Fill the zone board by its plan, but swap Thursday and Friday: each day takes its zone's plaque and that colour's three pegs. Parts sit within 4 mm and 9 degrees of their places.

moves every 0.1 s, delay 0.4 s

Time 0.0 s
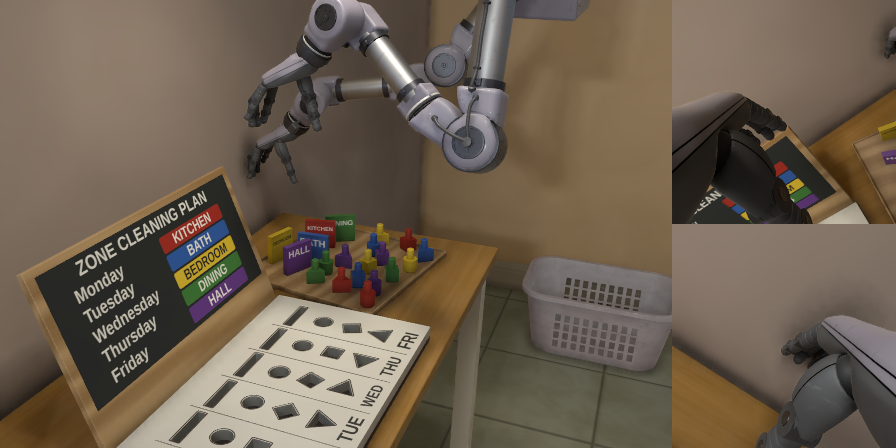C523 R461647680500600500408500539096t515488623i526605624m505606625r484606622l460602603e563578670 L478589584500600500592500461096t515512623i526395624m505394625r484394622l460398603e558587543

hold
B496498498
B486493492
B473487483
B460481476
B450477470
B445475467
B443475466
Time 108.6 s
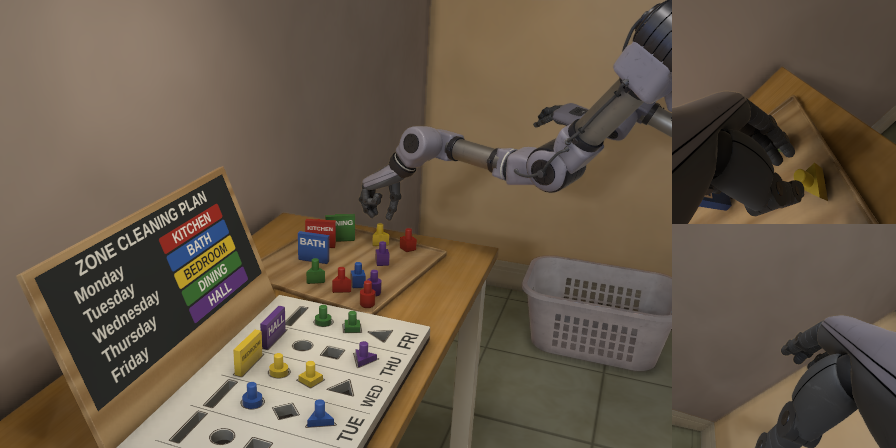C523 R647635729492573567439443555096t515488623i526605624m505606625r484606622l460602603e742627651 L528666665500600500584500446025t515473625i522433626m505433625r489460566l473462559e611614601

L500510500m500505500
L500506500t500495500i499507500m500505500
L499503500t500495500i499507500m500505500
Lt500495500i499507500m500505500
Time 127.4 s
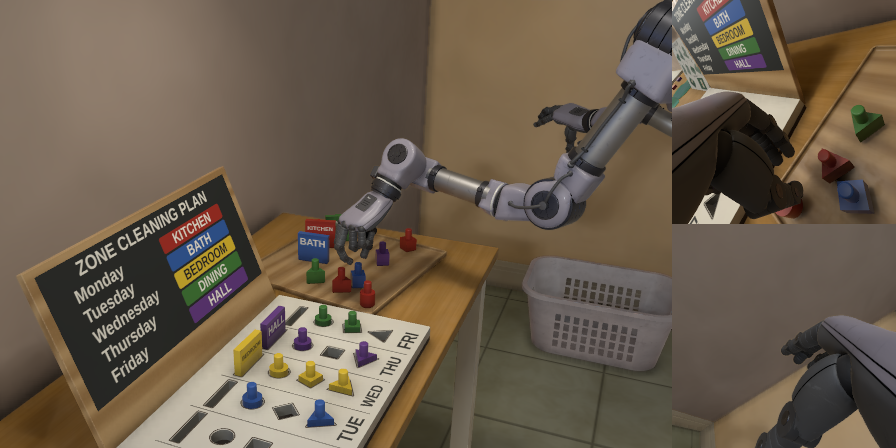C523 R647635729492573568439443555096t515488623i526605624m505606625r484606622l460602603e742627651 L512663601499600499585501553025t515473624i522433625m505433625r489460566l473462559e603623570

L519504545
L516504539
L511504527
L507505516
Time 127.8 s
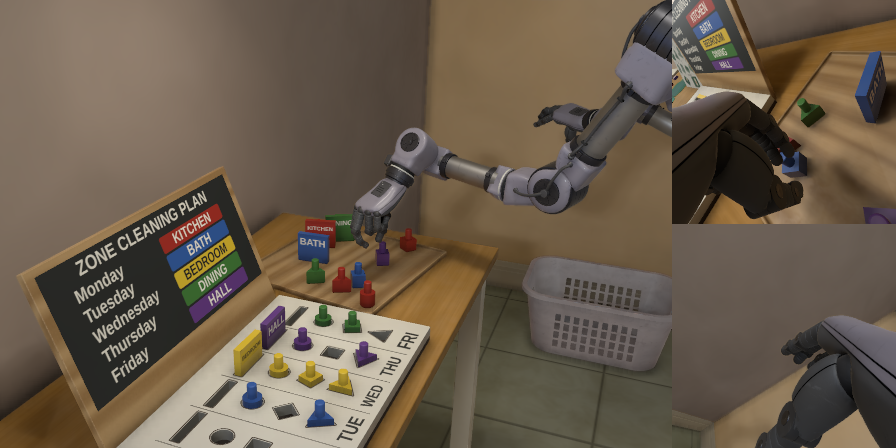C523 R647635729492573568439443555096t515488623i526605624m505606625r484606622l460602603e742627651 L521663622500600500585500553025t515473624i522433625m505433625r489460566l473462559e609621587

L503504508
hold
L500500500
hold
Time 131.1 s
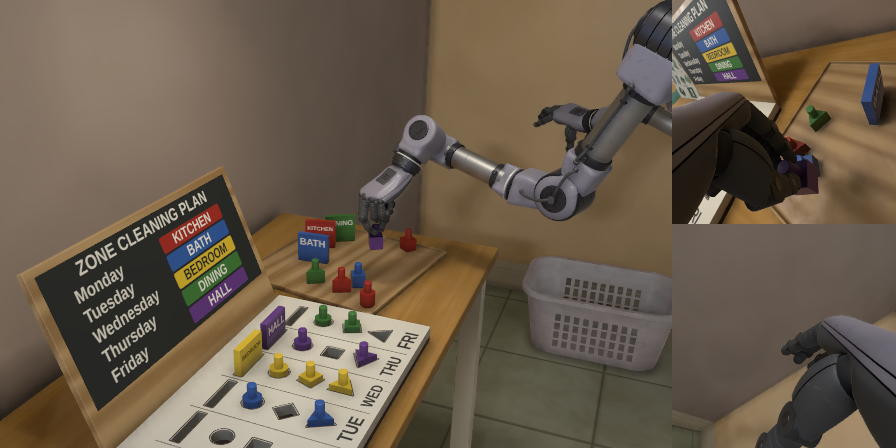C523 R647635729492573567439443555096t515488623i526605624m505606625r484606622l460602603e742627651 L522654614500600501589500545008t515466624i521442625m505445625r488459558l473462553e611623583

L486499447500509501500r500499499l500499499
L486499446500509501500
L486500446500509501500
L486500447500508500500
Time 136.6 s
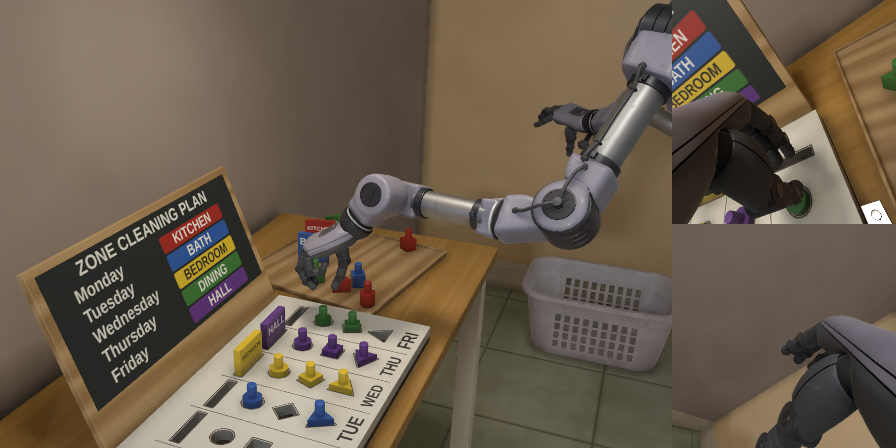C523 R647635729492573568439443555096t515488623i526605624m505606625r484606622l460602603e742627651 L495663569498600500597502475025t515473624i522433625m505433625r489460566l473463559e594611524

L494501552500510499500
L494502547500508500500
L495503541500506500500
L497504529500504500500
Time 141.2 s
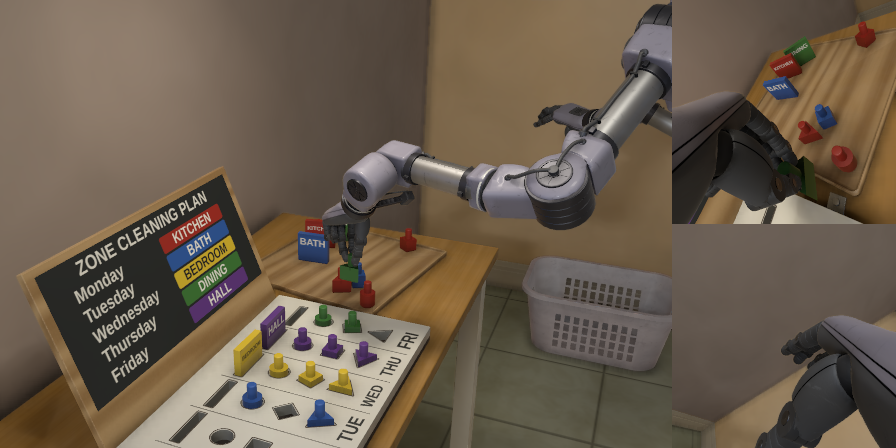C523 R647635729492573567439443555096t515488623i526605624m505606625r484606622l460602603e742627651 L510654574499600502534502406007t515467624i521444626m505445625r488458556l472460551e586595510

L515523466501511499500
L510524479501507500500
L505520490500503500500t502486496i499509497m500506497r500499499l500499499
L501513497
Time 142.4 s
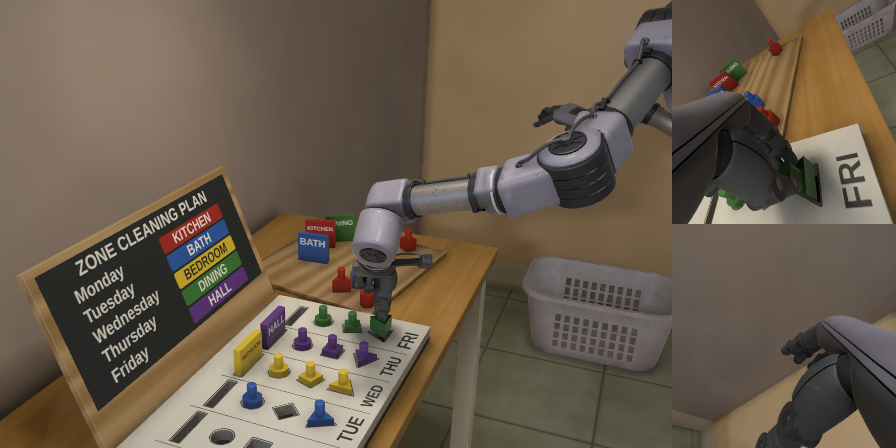C523 R647635729492573567439443555096t515488623i526605624m505606625r484606622l460602603e742627651 L523667547501600504496504400008t515467625i521444626m505445625r488457555l472460550e587584500

L500505500
L500505500
L500505500
L500505500
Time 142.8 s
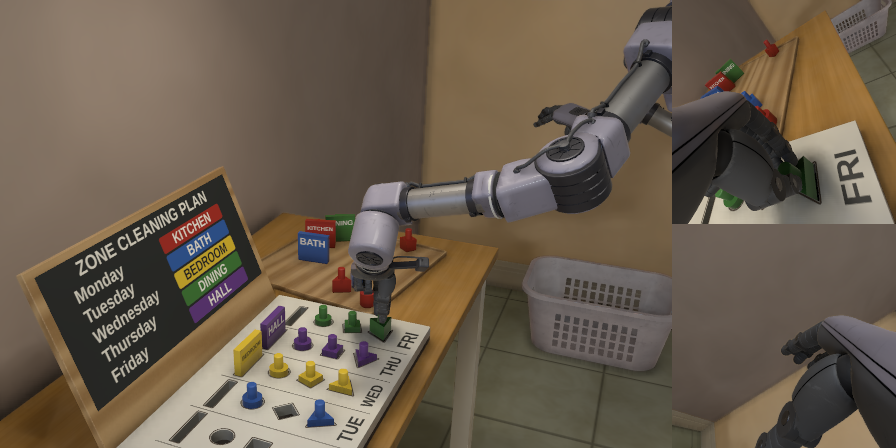C523 R647635729492573567439443555096t515488623i526605624m505606625r484606622l460602603e742627651 L523669547502600504493504400008t515467625i521444626m505445625r488457555l472460550e587586502

L500505500
L500505500
L500505500t501492498i500504499m500503499
L500505500t499500500i500501500m500501500
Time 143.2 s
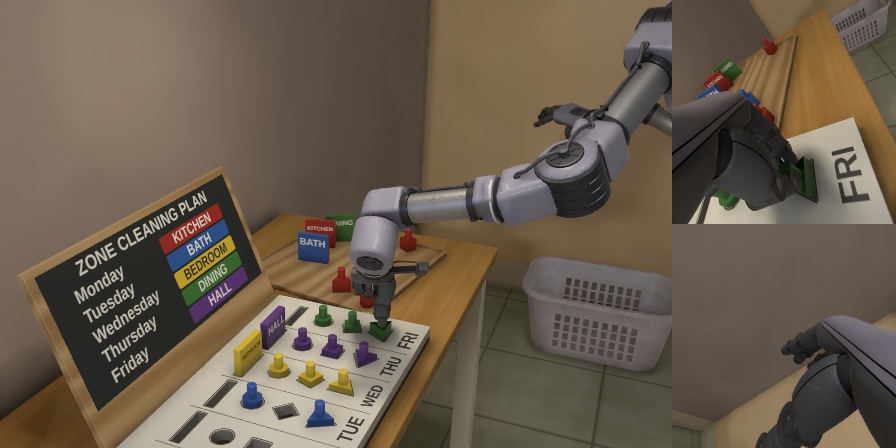C523 R647635729492573567439443555096t515488623i526605624m505606625r484606622l460602603e742627651 L523671547502600504493504400008t515467625i521444626m505445625r488457555l472460550e587588503

L500503500t500501500i500499500m500499500
hold
Lt500501500i500499500m500499500
L500501500i500499500m500498500
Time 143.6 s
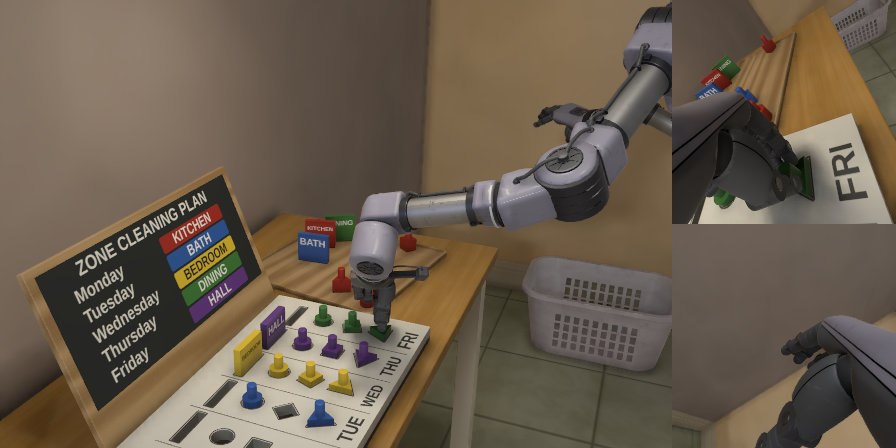C523 R647635729492573567439443555096t515488623i526605624m505606625r484606622l460602603e742627651 L523673547502600504493504400009t515468625i521443626m505444625r488457555l472460550e587590504

Lt500505500i501495500m500494500r500500501
Lt500507499i501487499m500489499r500502505l500501504
Lt500505500i501491499m500491500r500503506
Lt500501500i500495499m500495500r500503507l500501504
L500499500t500498500r500501505l500501505
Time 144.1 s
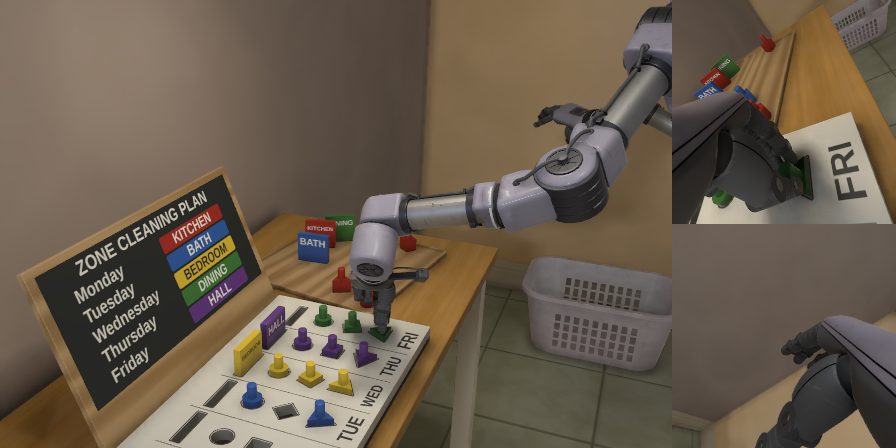C523 R647635729492573567439443555096t515488623i526605624m505606625r484606622l460602603e742627651 L523673547502600504493504400012t515470625i521442626m505443626r488457555l472460550e588591505

L500493500i500501500r500500504
L500486502r500500503l500501504
L502481512l500501502
L505481526
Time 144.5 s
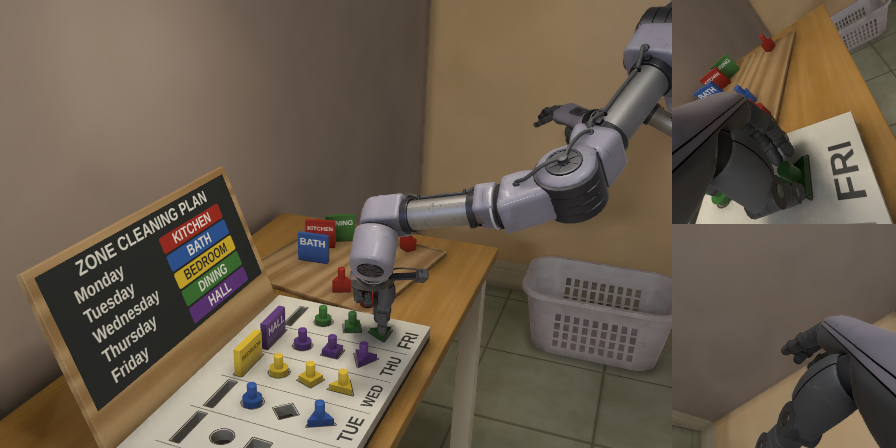C523 R647635729492573567439443555096t515488623i526605624m505606625r484606622l460602603e742627651 L523674547502600504493504400028t515476625i522432625m505433625r489460561l472461554e588591505

L509485541
L510490549499499500500
L511494554
L511496556500498500500
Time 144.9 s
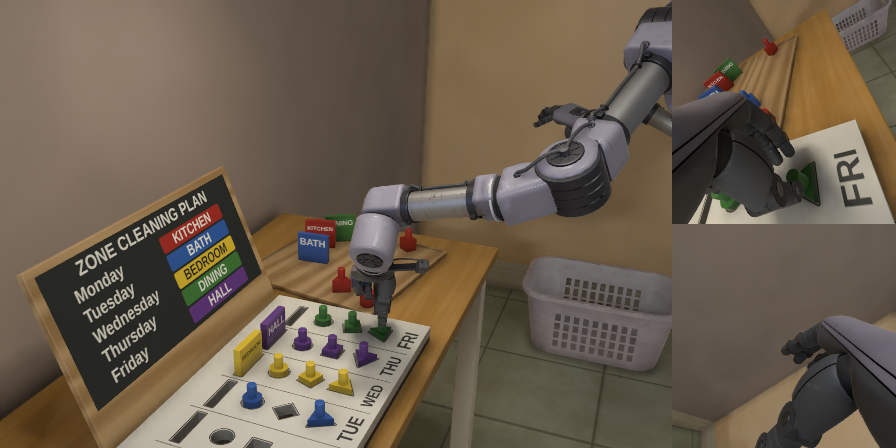C523 R647635729492573567439443555096t515488623i526605624m505606625r484606622l460602603e742627651 L523669549502600503493503400026t515473624i522433625m505433625r489460566l473462559e587587502

L511498556
L512499556500498501500
L511500555500498501500
L511500556499498501500
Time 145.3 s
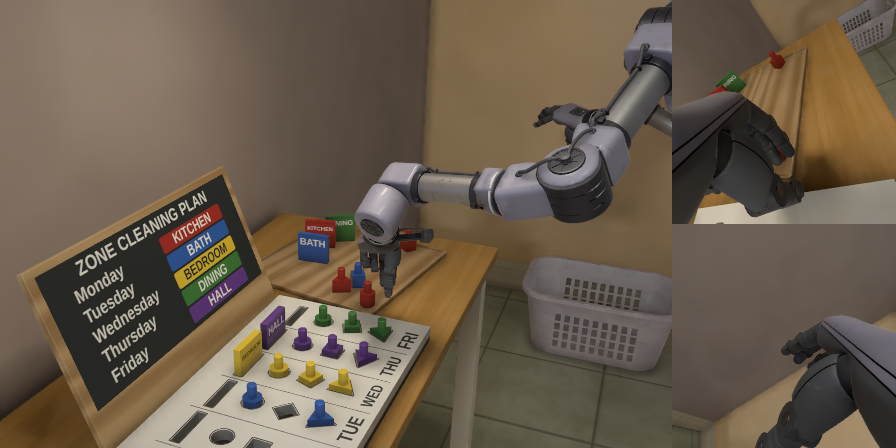C523 R647635729492573568439443555096t515488623i526605624m505606625r484606622l460602603e742627651 L527664568502600502494502400025t515473624i522433625m505433625r489460566l473462559e589592505

L511500556499498501500
L512500555
L512500555500498500500
L511500555499498500500
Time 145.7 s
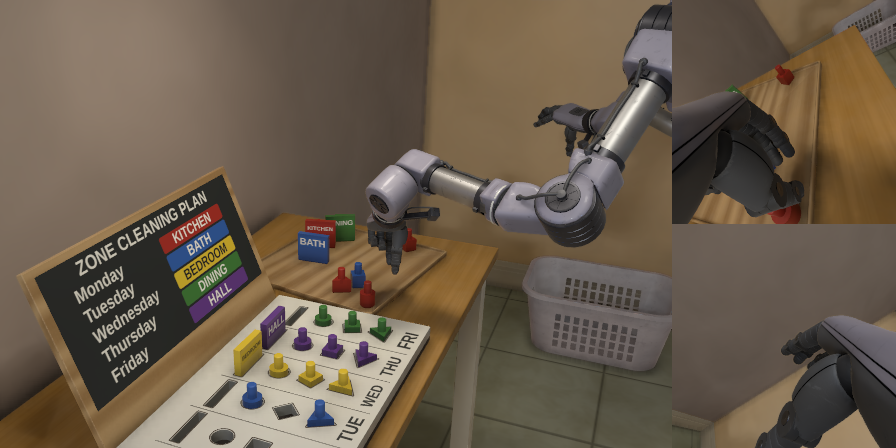C523 R647635729492573568439443555096t515488623i526605624m505606625r484606622l460602603e742627651 L531663591502600502497502400025t515473624i522433625m505433625r489460566l473462559e593609520

L511500555499498501500
L511501555
L511502555500499501500
L510502553500498501500
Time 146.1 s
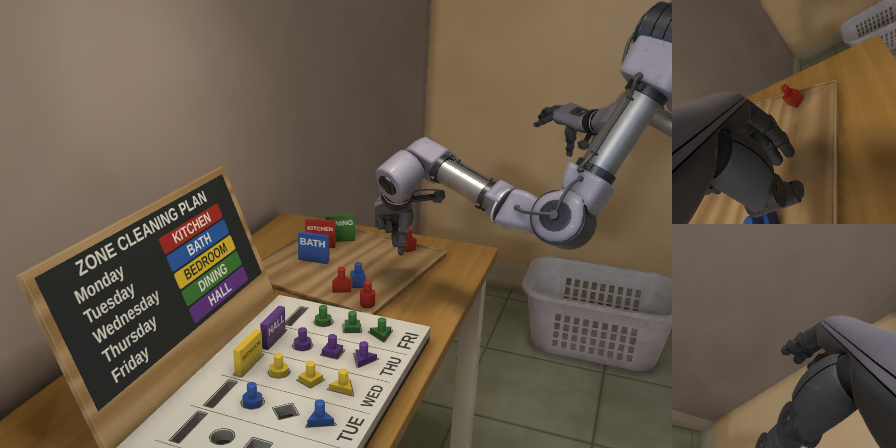C523 R647635729492573568439443555096t515488623i526605624m505606625r484606622l460602603e742627651 L536663614501600501500501400025t515473624i522433625m505433625r489460566l473462559e599621544

L510502549
L509503540
L506505529
L504505518499500500500
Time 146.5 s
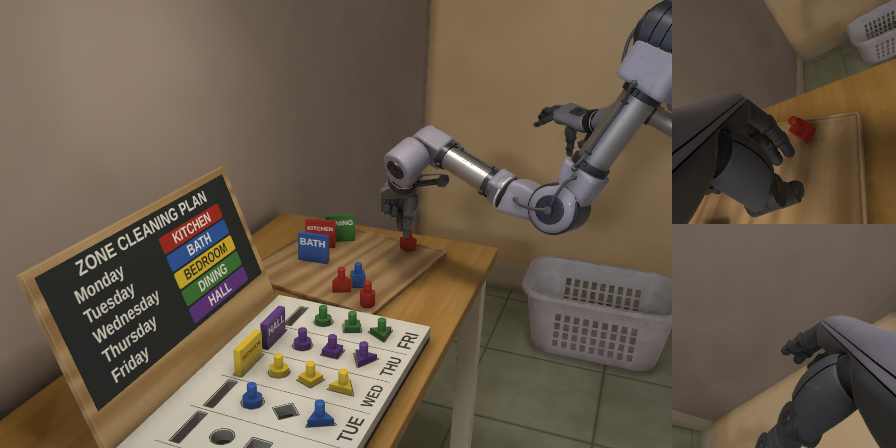C523 R647635729492573568439443555096t515488623i526605624m505606625r484606622l460602603e742627651 L541663637501600501502501400025t515473624i522433625m505433625r489460566l473462559e605624569

L502504508
hold
hold
hold
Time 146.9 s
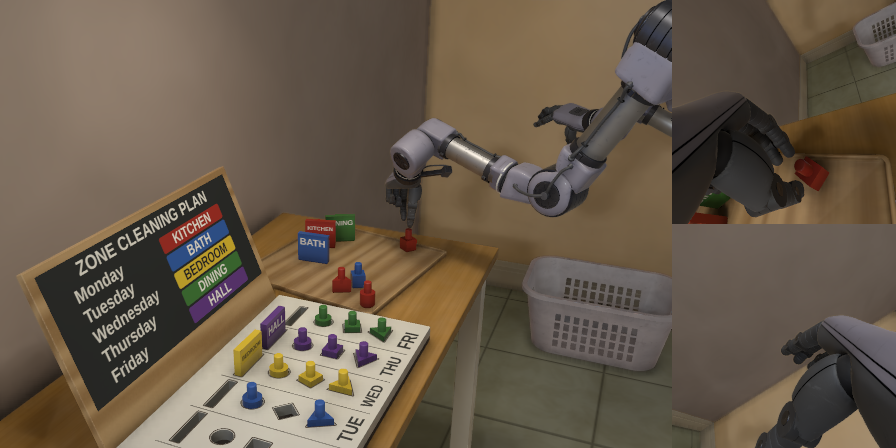C523 R647635729492573568439443555096t515488623i526605624m505606625r484606622l460602603e742627651 L544665655500600500503500400025t515473624i522433625m505433625r489460566l473462559e608621585

L500506500
L500511501501500500500
L500514501
L500515501t500498500i500501500m500501500
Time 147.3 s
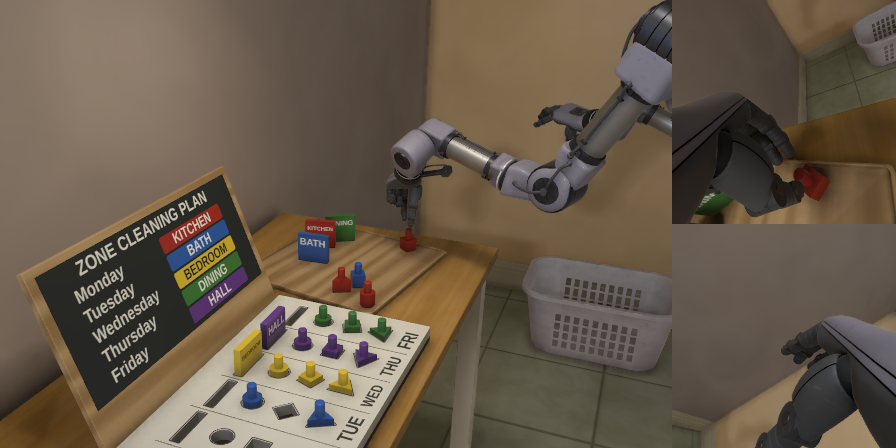C523 R647635729492573567439443555096t515488623i526605624m505606625r484606622l460602603e742627651 L545666657500600500503500400025t515473624i522433625m505433625r489460566l473462559e609620587

L500513501t500495500i500504500m500505500
L500509501
L500506500t500496500i500504500m500505500
L500504500t500496500i500504500m500505500
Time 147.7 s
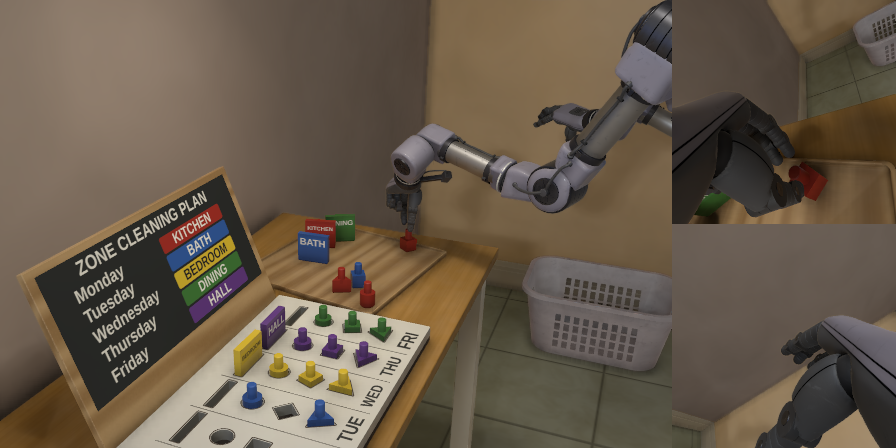C523 R647635729492573567439443555096t515488623i526605624m505606625r484606622l460602603e742627651 L545669657500600500503500400025t515473624i522433625m505433625r489460566l473462559e609621587

Lt500496500i500504500m500505500
Lt500496500i500505500m500505500
Lt500501500i500505500m500501500
Lt500496499i500501500m500502499
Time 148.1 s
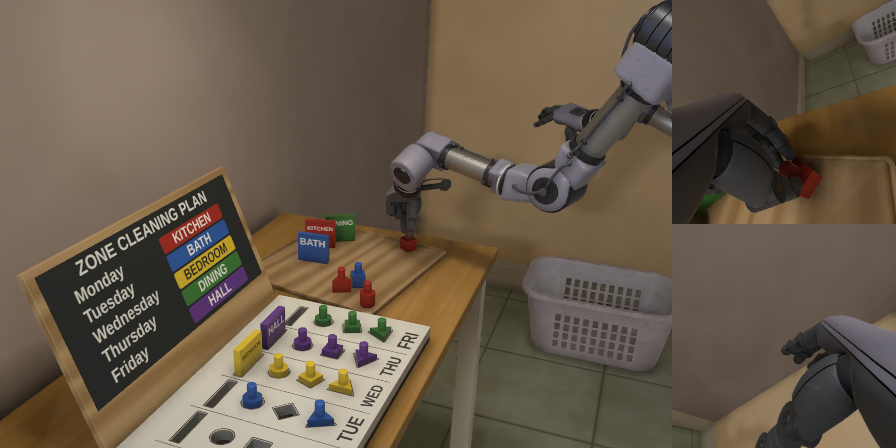C523 R647635729492573567439443555096t515488623i526605624m505606625r484606622l460602603e742627651 L545674658500600501503500400016t515469624i522437625m505438625r489460566l473462559e608620587

Lt501487496i500504498m500505497r500500498l500500498
Lt502480493i500506497m500508496r500500497
L500499500i499507497l500500497
L500493500i499509497m500509496r500500497
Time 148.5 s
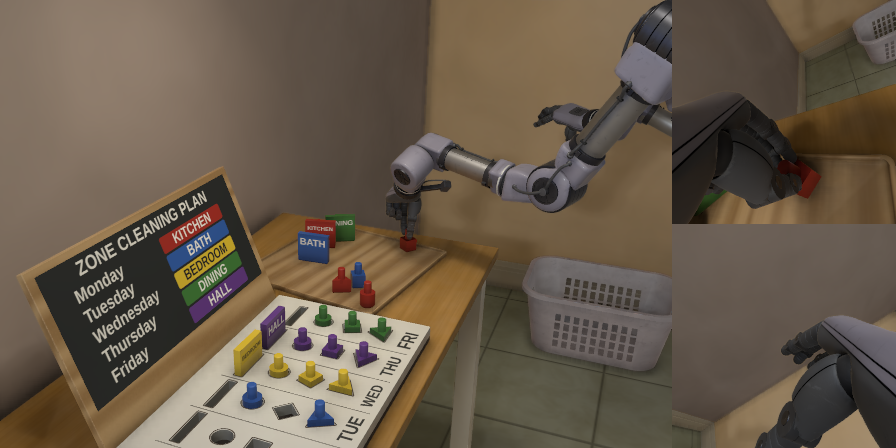C523 R647635729492573567439443555096t515488623i526605624m505606625r484606622l460602603e742627651 L545674658500600501503501400011t515467625i522441626m505442626r489460566l473462559e608620587

L499484499r500500497l500500498
L497473494500499500500i499510497l500500498
L494465486500498500500t502483494r500500497l500500498
L488465473500497500500t502482493i499510496m500510496l500499498
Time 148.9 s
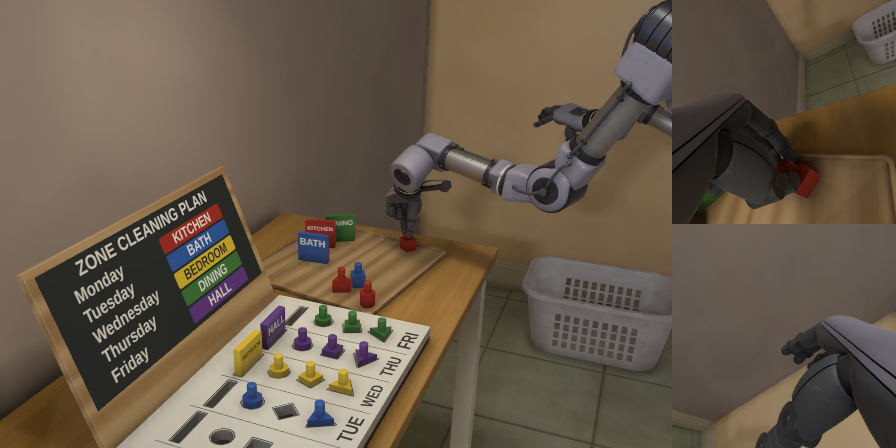C523 R647635729492573567439443555096t515488623i526605624m505606625r484606622l460602603e742627651 L545674657500600500503500400008t515464624i522440625m505442625r489460563l473462557e608620587

L484470461500496500500r500499497l500499498
L480480454500496500500t502481493l500499498
L479487451501495500500
L479493451501494499500r500499499l500499498
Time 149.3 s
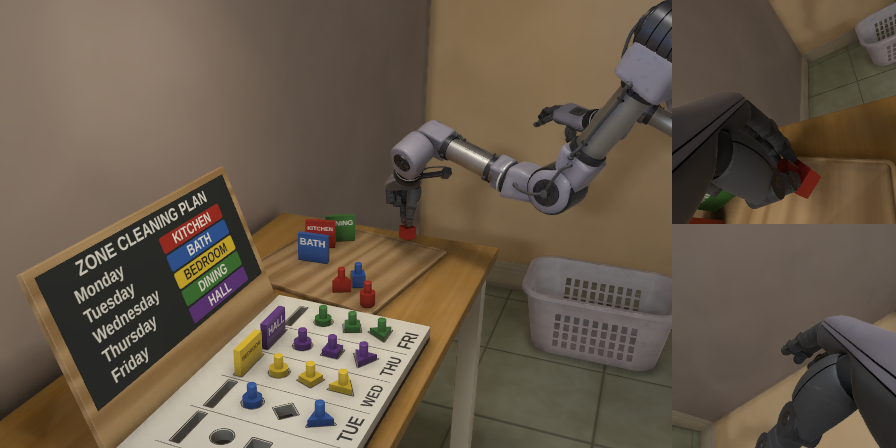C523 R647635729492573567439443555096t515488623i526605624m505606625r484606622l460602603e742627651 L544664655500600501505501400008t515464624i522441625m505442625r489460560l473462555e608621585

L479496449500494499500
L479498449500493499500
L478499449500492500500r500499499l500499500
L478500450501492500500
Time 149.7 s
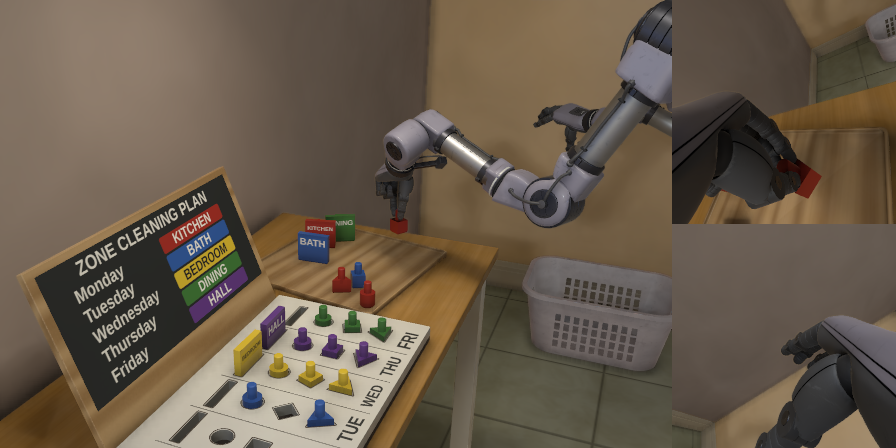C523 R647635729492573567439443555096t515488623i526605624m505606625r484606622l460602603e742627651 L536654637499600501511501401007t515464624i522441625m505443625r488459557l473461552e602623569

L479500450501492500500
L478500449501491500500
L478500449500491500500
L478500449500491500500
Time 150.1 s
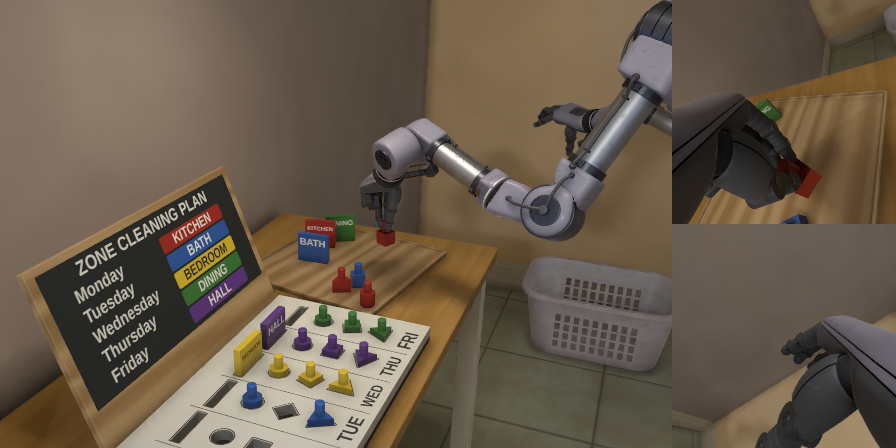C523 R647635729492573567439443555096t515488623i526605624m505606625r484606622l460602603e742627651 L527653615500600501521501402007t515464624i522441625m505443625r488458556l472460551e595619545

L479500449500492500500
L479500450501492500500
L478500450501492500500
L478500450500493500500
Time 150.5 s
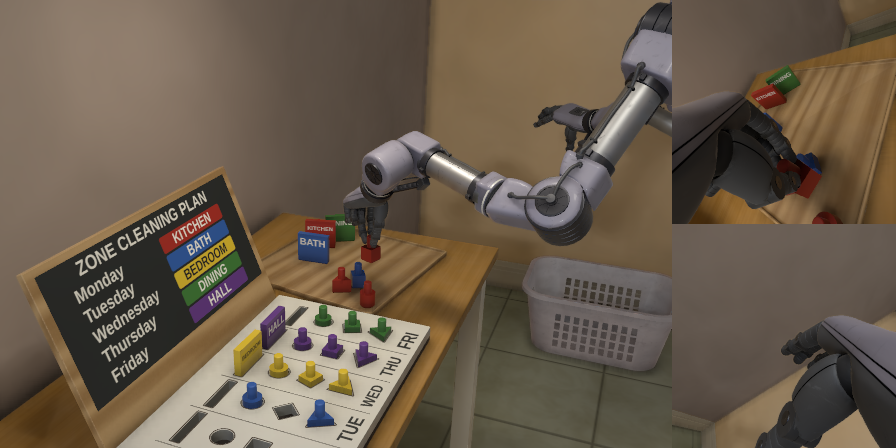C523 R647635729492573567439443555096t515488623i526605624m505606625r484606622l460602603e742627651 L518653594500600502533502406007t515464624i522441625m505443625r488457556l472460551e591609524

L478500449500494500500
L479500450500494500500
L479499450500494501500
L482499457500496501500
